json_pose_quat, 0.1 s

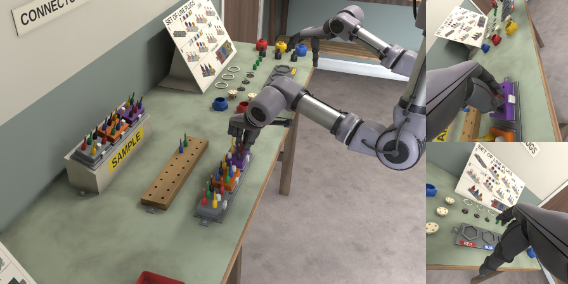R 514 -233 142, 23 0 -97, 97 -10 23, 96, tips 15 -12 123, 26 105 124, 5 106 125, -16 106 122, -40 102 103. L 448 275 55, 15 15 -98, -71 71 0, 2, tips 15 -37 124, 21 -54 125, 5 -55 126, -12 -43 55, -28 -40 51. Base. Camera -78 1185 786, 47 -68 -56, -82 -57 0
{"right": {"position": [0.514, -0.233, 0.142], "rotation": [0.077, 0.735, 0.668, 0.086], "gripper": 0.096, "thumb": [0.015, -0.012, 0.123], "index": [0.026, 0.105, 0.124], "middle": [0.005, 0.106, 0.125], "ring": [-0.016, 0.106, 0.122], "little": [-0.040, 0.102, 0.103]}, "left": {"position": [0.448, 0.275, 0.055], "rotation": [0.096, -0.380, 0.919, 0.040], "gripper": 0.002, "thumb": [0.015, -0.037, 0.124], "index": [0.021, -0.054, 0.125], "middle": [0.005, -0.055, 0.126], "ring": [-0.012, -0.043, 0.055], "little": [-0.028, -0.040, 0.051]}, "base": [0.000, 0.000, 0.000]}

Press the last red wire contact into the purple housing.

{"left": {"position": [0.448, 0.275, 0.051], "gripper": 0.000, "thumb": [0.015, -0.038, 0.124], "index": [0.021, -0.055, 0.125], "middle": [0.005, -0.054, 0.126], "ring": [-0.012, -0.042, 0.056], "little": [-0.027, -0.040, 0.051]}}
